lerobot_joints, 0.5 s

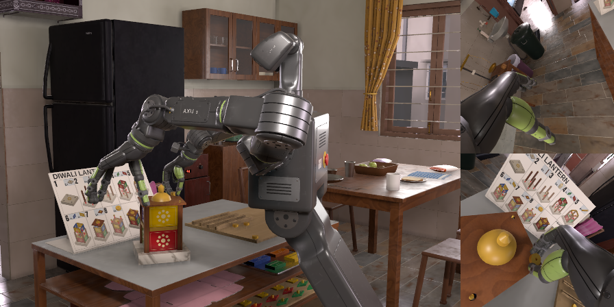R joints 103 58 -111 121 53 -74 90, 480 -252 208, 0 1 -100, 95 -32 0, 16, tips 15 31 124, 24 61 125, 6 64 125, -10 42 56, -22 41 51. L joints 57 119 -46 135 96 -55 26, 313 399 326, 1 0 -100, -100 0 -1, 96, tips 15 12 123, 21 -106 124, 4 -106 125, -13 -107 122, -28 -104 102. Torso joints 449. Base. Camera -273 1419 574, 31 -94 -12, -95 -31 1
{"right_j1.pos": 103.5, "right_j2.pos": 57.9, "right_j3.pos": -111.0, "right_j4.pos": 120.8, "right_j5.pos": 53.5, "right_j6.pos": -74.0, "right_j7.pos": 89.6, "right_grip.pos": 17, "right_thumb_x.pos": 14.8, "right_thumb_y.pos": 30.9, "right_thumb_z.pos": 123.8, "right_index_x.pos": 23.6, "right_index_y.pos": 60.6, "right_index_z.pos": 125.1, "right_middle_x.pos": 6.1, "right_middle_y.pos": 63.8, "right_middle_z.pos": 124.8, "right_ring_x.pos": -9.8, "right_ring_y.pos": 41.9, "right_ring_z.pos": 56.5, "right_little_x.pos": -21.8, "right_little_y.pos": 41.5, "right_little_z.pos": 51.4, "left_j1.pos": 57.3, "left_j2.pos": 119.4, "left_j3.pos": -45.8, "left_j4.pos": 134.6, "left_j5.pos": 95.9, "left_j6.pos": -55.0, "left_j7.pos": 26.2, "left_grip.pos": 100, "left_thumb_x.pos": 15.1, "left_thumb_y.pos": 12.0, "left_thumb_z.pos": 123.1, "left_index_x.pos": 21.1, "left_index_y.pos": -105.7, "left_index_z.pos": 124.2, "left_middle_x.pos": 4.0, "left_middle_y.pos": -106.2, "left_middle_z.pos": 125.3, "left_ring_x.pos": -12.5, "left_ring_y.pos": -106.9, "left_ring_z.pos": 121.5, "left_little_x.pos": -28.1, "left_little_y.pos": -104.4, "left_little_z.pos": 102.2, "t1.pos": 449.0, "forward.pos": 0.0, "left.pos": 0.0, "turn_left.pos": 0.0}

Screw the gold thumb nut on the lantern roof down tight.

{"right_j1.pos": 103.2, "right_j2.pos": 35.7, "right_j3.pos": -112.3, "right_j4.pos": 100.8, "right_j5.pos": 77.9, "right_j6.pos": -104.8, "right_j7.pos": 146.6, "right_grip.pos": 2, "right_thumb_x.pos": 16.5, "right_thumb_y.pos": 45.4, "right_thumb_z.pos": 119.2, "right_index_x.pos": 22.7, "right_index_y.pos": 54.0, "right_index_z.pos": 123.0, "right_middle_x.pos": 6.0, "right_middle_y.pos": 57.6, "right_middle_z.pos": 122.2, "right_ring_x.pos": -10.7, "right_ring_y.pos": 42.6, "right_ring_z.pos": 55.7, "right_little_x.pos": -21.2, "right_little_y.pos": 40.7, "right_little_z.pos": 52.1, "left_j1.pos": 57.3, "left_j2.pos": 119.4, "left_j3.pos": -46.1, "left_j4.pos": 134.7, "left_j5.pos": 95.7, "left_j6.pos": -54.8, "left_j7.pos": 26.2, "left_grip.pos": 100, "left_thumb_x.pos": 15.0, "left_thumb_y.pos": 12.0, "left_thumb_z.pos": 123.1, "left_index_x.pos": 21.1, "left_index_y.pos": -105.6, "left_index_z.pos": 124.2, "left_middle_x.pos": 4.0, "left_middle_y.pos": -106.2, "left_middle_z.pos": 125.3, "left_ring_x.pos": -12.6, "left_ring_y.pos": -106.9, "left_ring_z.pos": 121.5, "left_little_x.pos": -28.2, "left_little_y.pos": -104.4, "left_little_z.pos": 102.2, "t1.pos": 449.9, "forward.pos": 0.0, "left.pos": 0.0, "turn_left.pos": 0.0}
